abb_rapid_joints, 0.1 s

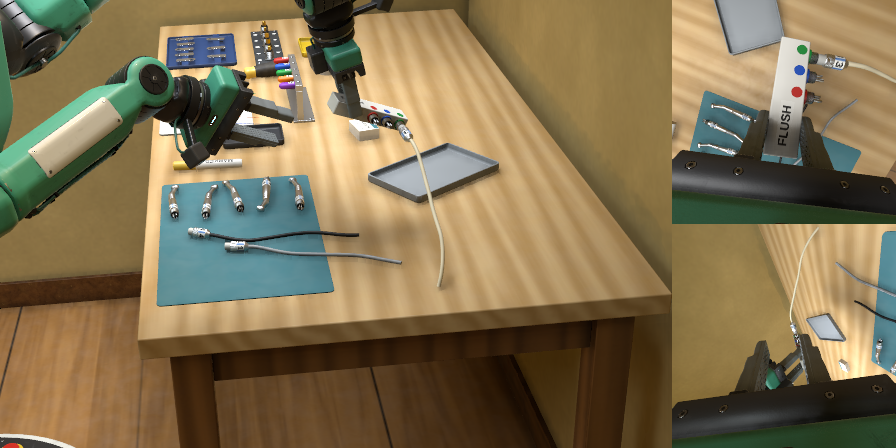R joints 84 12 -78 100 -128 46 -30, 602 212 273, 45 78 -43, -52 -17 -84, 34. L joints -39 126 35 101 100 -82 81, 571 460 218, 5 27 -96, 74 -65 -15, 34. Torso joints 584. Camera 1433 -957 846, -48 75 -45, 85 52 -3
T_ROB_R: MoveAbsJ [84.5,11.8,-77.5,99.7,-128.4,45.8,-30.5], vmax, fine, tool0;
T_ROB_R: g_MoveTo 34.3;
T_ROB_L: MoveAbsJ [-39.0,125.7,35.2,101.4,99.9,-82.2,80.9], vmax, fine, tool0;
T_ROB_L: g_MoveTo 33.6;
Set_torso [584.5];

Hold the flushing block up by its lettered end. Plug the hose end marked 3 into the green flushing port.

T_ROB_R: MoveAbsJ [84.5,11.8,-77.5,99.6,-128.3,45.8,-30.5], vmax, fine, tool0;
T_ROB_L: MoveAbsJ [-38.8,122.3,31.5,100.4,93.5,-80.1,83.7], vmax, fine, tool0;
T_ROB_L: g_MoveTo 0.3;
